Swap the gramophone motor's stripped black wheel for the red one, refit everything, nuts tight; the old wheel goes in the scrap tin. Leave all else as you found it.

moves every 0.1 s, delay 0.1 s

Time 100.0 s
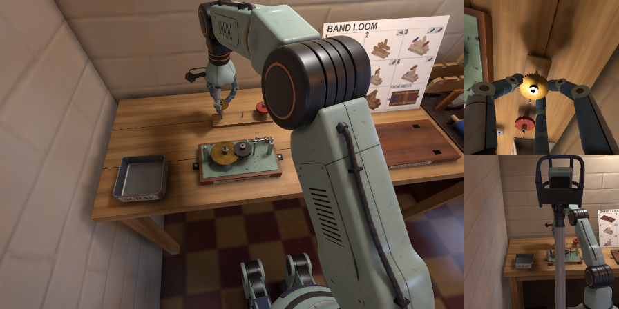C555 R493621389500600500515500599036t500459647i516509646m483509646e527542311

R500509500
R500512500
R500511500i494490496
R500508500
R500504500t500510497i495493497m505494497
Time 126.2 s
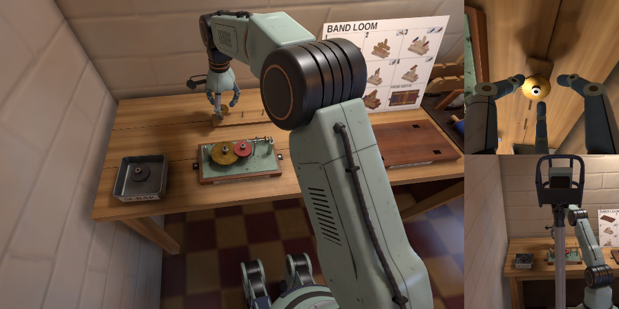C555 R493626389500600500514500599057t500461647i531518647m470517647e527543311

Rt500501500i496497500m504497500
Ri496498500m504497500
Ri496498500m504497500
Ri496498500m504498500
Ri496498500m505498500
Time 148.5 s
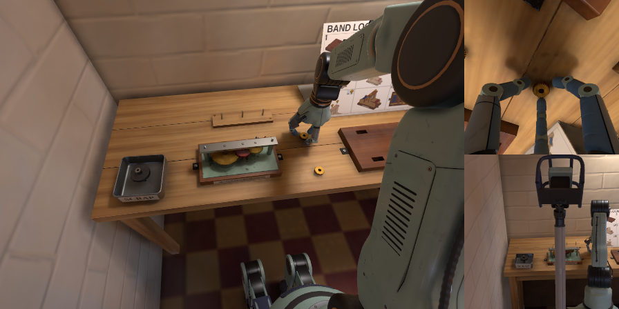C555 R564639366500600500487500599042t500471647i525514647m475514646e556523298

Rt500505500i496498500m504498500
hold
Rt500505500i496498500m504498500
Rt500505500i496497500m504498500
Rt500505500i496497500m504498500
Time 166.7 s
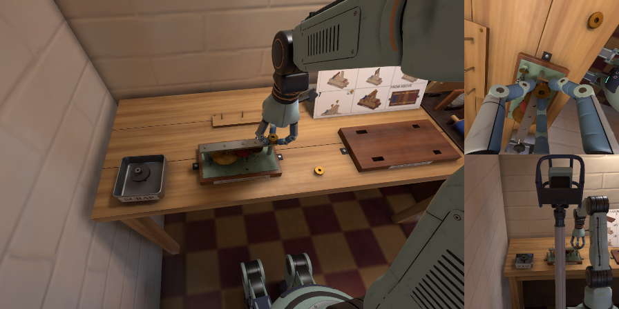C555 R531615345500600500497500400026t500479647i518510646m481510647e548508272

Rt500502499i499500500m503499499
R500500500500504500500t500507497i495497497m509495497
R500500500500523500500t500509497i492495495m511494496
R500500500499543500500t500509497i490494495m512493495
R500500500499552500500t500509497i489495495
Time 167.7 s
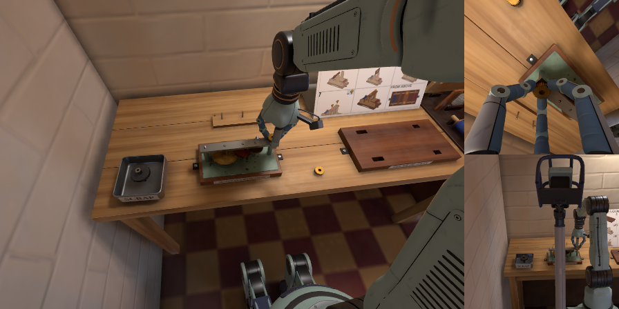C555 R531615345500600501402500483022t500481646i517510646m483510646e548508272

R500500500499554500500
R500500500500555500500
R500500500500555501500
R500500500500554501500
R501500501499555500500
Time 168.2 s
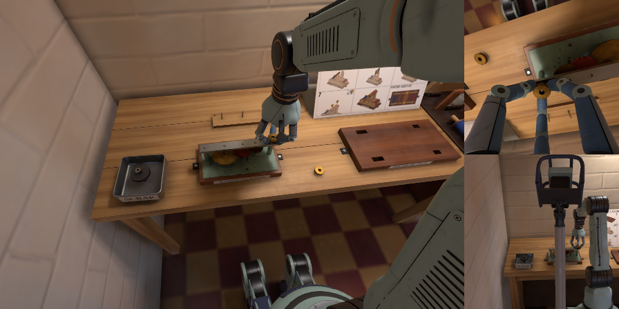C555 R531615345500600500426500568022t500481646i517509646m484510646e548508272

R501500501499555500500
R501500500500554501500
R501500500500554501500
R501500500500555500500
R500500500500555500500
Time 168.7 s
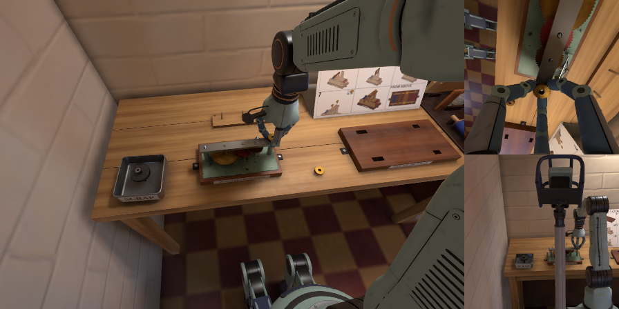C555 R531615345500600500521500598022t500481646i517509646m484510646e548508272

R500500500500554500500
R501500500500554501500t500512494i484494492
R501500500500554501500
R501500500500555500500
R501500500499555500500
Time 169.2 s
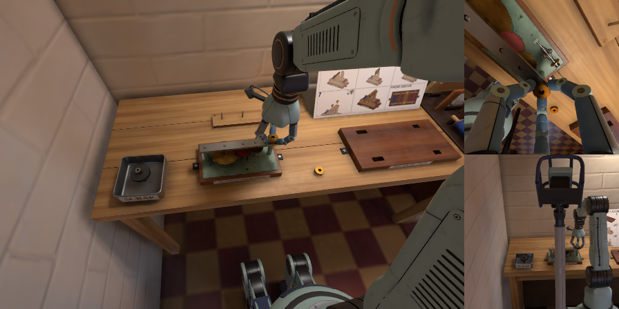C555 R531615345500600500594500533022t500481646i517509646m484510646e548508272

R501500500500555500500
R501500500500554500500
R500500500500554500500t500510496i489495495m512492494
R500500500500554500500t500503499i496498499m504497498
R501500500500550500500t500499500i501500500m499501500
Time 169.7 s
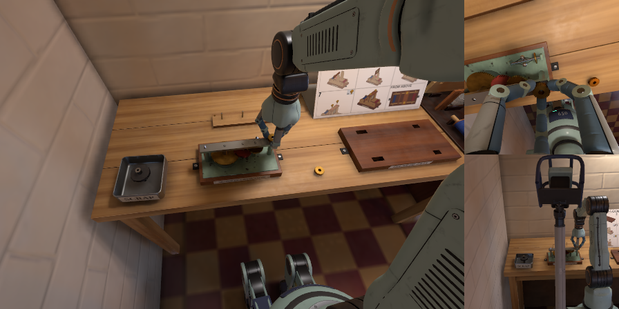C555 R531615345500600500570500429023t500480646i517509646m483510646e548508272

R501500500500532500500t500497500i503502500m498502500
R500500500500511500500t500496500i503502500m497502500
hold
hold
R500500500500477500500i501501500
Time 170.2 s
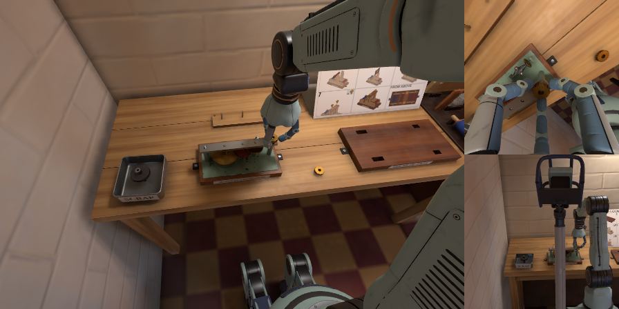C555 R531615345500600500547500412031t500475647i520511646m480512647e548508272

R500500500500454500500i501501500m499500500
R500500500500446500500i501501500
R500500500500445500500
R500500500500445500500
R500500500501445500500
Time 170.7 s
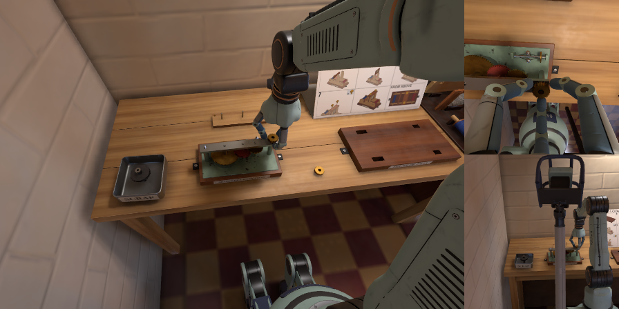C555 R531615345500600500599500488033t500475647i521512646m479512647e548508272

R500500500501446500500
R500500500500446499500
R500500500500445499500
R500500500500447500500
R500500500500446500500
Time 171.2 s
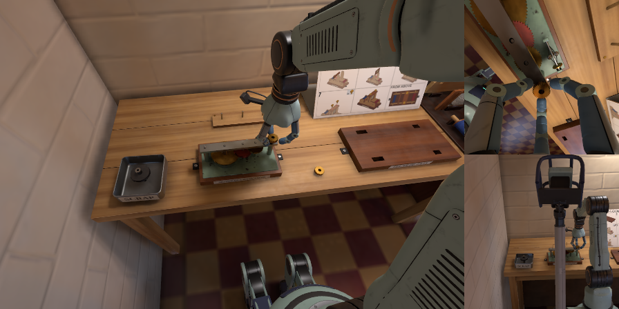C555 R531615345500600500562500579033t500475647i521512646m479512647e548508272

R500500500500446500500
R500500500500445500500
R500500500500447500500
R500500500501445500500
R500500500501445500500
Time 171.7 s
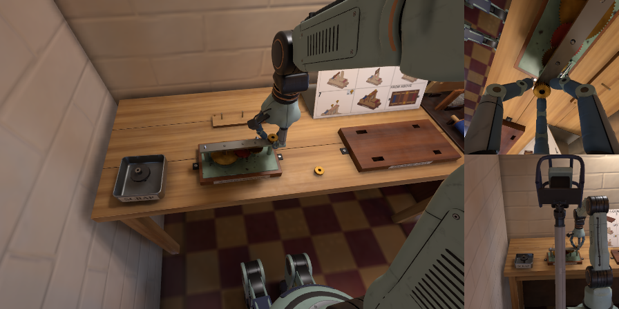C555 R531615345500600500464500593033t500475647i521512646m479512647e548508272

R500500500500447499500
R500500500500445499500
R500500500500445500500
R500500500500445500500
R500500500501445500500
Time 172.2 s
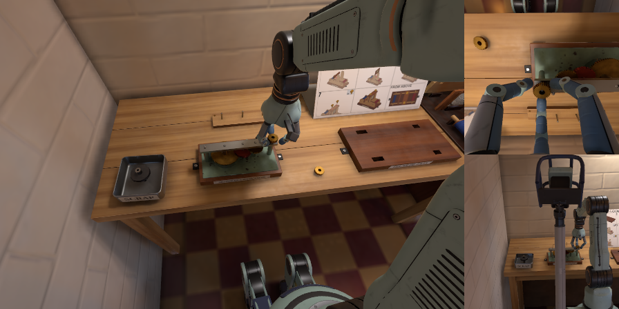C555 R531615345500600500402500519033t500475647i521512646m479512647e548508272

R500500500501445500500
R500500500501446499500
R500500500500446499500
R500500500500446499500
R500500500500446500500t500505500i496498500m504498500
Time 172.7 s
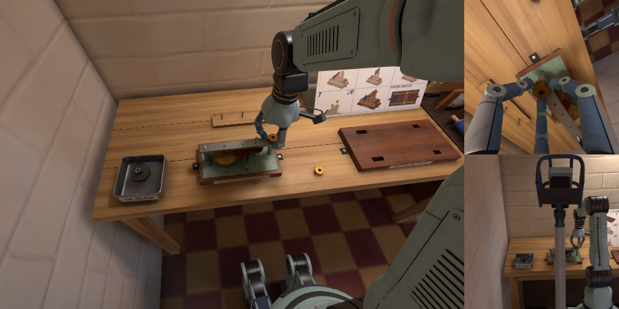C555 R531615345500600500434500425033t500475647i521512646m479512647e548508272

R500500500500446500500
R500500500501450500500t500505500m504498500
R500500500501469500500t500505500i496498500m505497500
R500500500500489500500t500503499i498499499m503499499
R500500500t500508496i492495496m510496495
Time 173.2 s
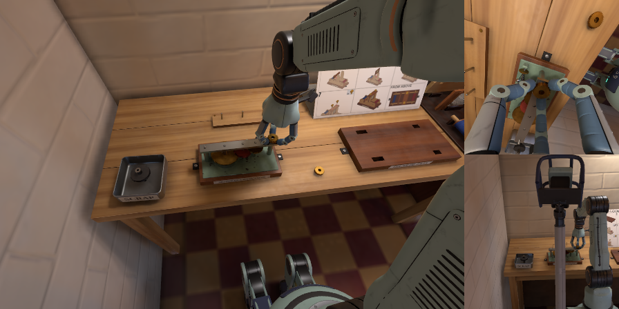C555 R531615345500600500496500400025t500480648i518511647m481510647e548508272

Rt500512493i486491492m516493491
R500500499500504500500t500514493i484490491m518491490
R500499499500523500500t500513494m517492491
R500499500500543500500
R500499500500552500500i484493492
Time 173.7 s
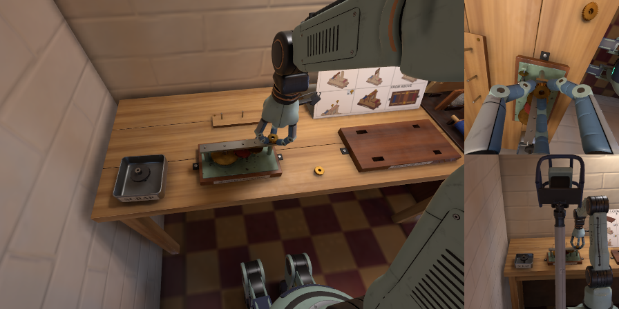C555 R531615345500600500473500404023t500481646i517508646m483510646e548508272

R501499500500553500500m515490492
R501499500500554501500
R500499500499555501500
R500499500499554500500
R500500500500554500500m515488492
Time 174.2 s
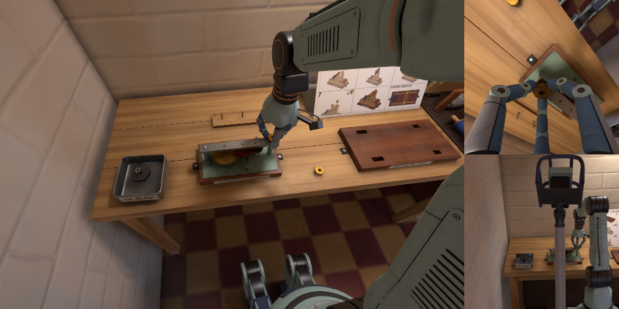C555 R531615345500600500401500483022t500482646i518509646m484511646e548508272

R500500500500554500500
R500499500500554501500
R500500500500554501500i483494492
R500500500499555500500
R500500501499554500500
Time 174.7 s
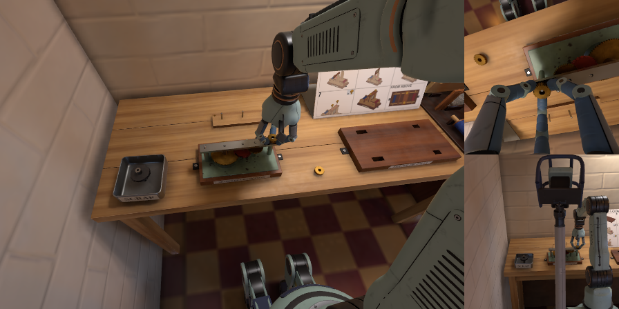C555 R531615345500600500434500575022t500482646i517509646m484511646e548508272

R500500501500555500500
R501500500500554501500m513487491
R501500500500555501500
R501500500500554500500
R500500500500555500500
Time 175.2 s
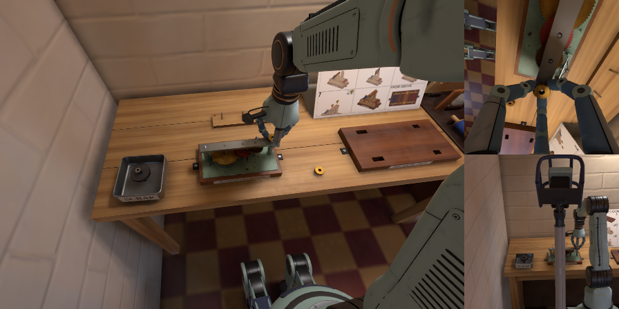C555 R531615345500600500531500595022t500481646i517509646m484510646e548508272

R501500500500554501500
R501500500500554501500
R501500500499555500500
R501500500499555500500
R501500500500554500500
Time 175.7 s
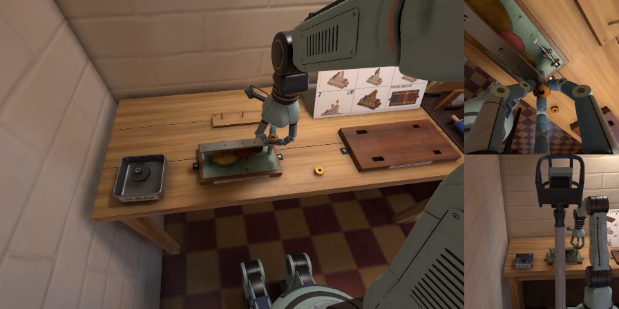C555 R531615345500600500597500522022t500481646i517509646m483509646e548508272

R501500500500554500500m514490492
R501500500500554500500
R501500500500554500500t500509496i487496494m511493494
R501500500500555500500t500503499i496498498m504497498
R501500500499551500500t500499500i501500500m499500500
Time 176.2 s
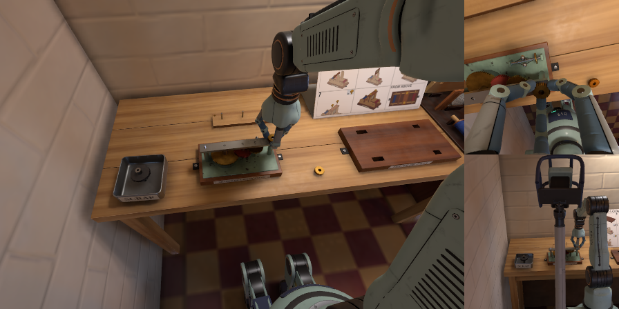C555 R531615345500600500570500428023t500480646i517509646m482509646e548508272

R500500500500532500500t500497500i503501500m498501500
Rt500496500i504502500m497501500
Ri503502500
R500500500
R500500500500496500500m499501500
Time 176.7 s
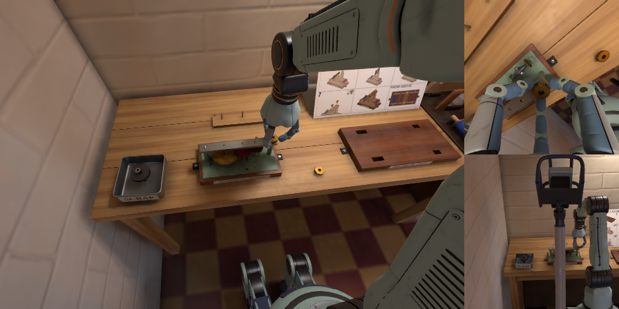C555 R531615345500600500547500412031t500476647i521511646m479511646e548508272

R500500500500477500500i501501500
R500500500500457500500t500499500m500501500
R500500500500447500500m500501500
R500500500500446500500
R500500500500446499500
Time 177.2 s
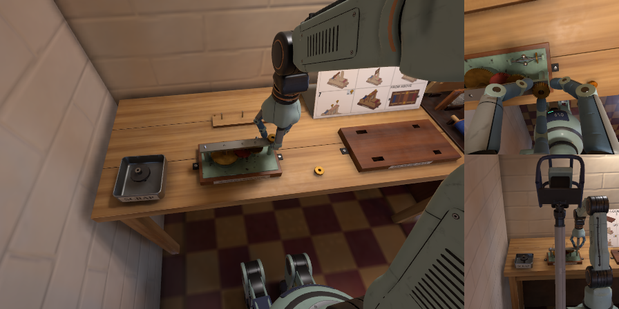C555 R531615345500600500595500468033t500475647i522512646m479512647e548508272

R500500499500446499500
R500500500500446500500
R500500500500446500500
R500500500501446500500
R500500500500445500500
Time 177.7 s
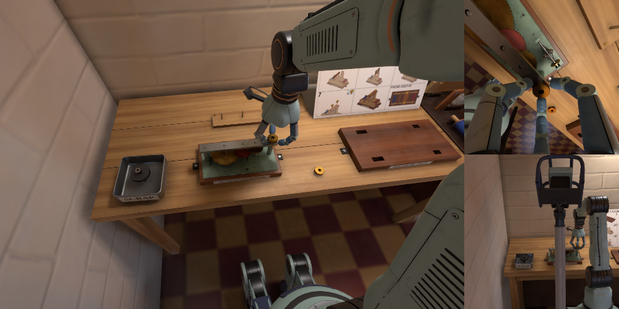C555 R531615345500600500577500564033t500475647i522512646m479512647e548508272

R500500500500445500500
R500501500500445500500
R500500500501446499500
R500500500501446499500
R500500500500446500500
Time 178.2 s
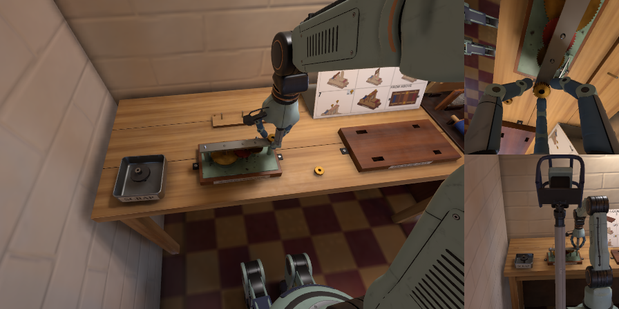C555 R531615345500600500494500600034t500475647i522512646m479512647e548508272

R500500500500446500500
R500500500500446500500
R500500500500445499500
R500500500500445499500
R500500500500446500500
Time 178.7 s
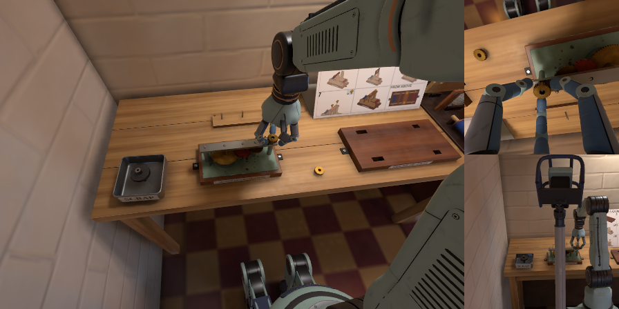C555 R531615345500600500411500546034t500475647i522512646m479512647e548508272

R500500500500446500500
R500500500501445500500t500505500i497498501m504498500
R500500500501445500500
R500500500500449499500t500505500i496498500m504498500
R500500500500469499500t500505500i495498500m501501500
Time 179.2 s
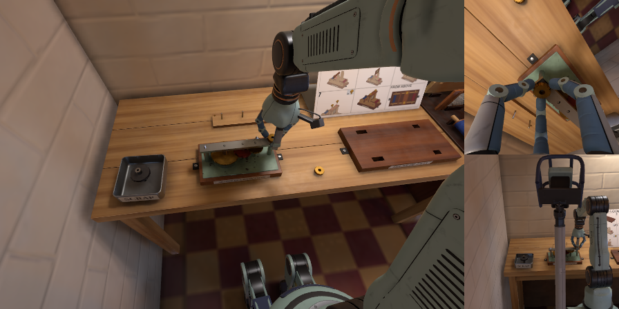C555 R531615346500600500419500441028t500480647i519511647m478508647e548508272

R500500499500489500500t500505500i499499500
Rt500501499i498498499m505503499
Rt500506497i491493495m512498496
R500501499500504500500t500512494i484490491m517491492
R500500499500522500500i485492492
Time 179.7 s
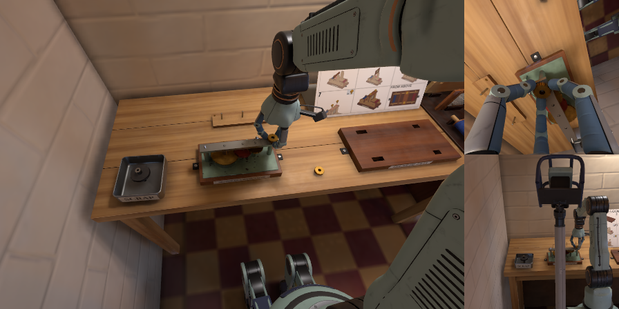C555 R531615345500600500424500435023t500481647i518509646m482509646e548508272

R500500500500543500500m514493493
R500500500499552500500m514492493
R500500500499553501500t500513494i483493492m515490492
R500500500500554501500t500514493i481492490m517489490
R500500500500555500500t500516492i479492489m519488489
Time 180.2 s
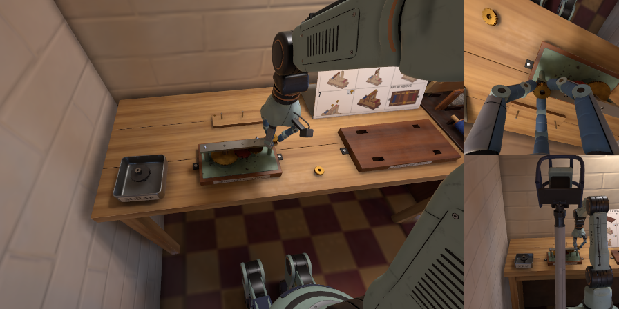C555 R531615345500600500401500511022t500482646i518508646m483510646e548508272

R499500501500554500500t500513494i480497491m516489491
R499500501500554500500t500513493i476500489m518487489
R499500501500555500500t500514493i476501490m518486489
R499500502500554501500
R500500502500553501500i476501490m518485489
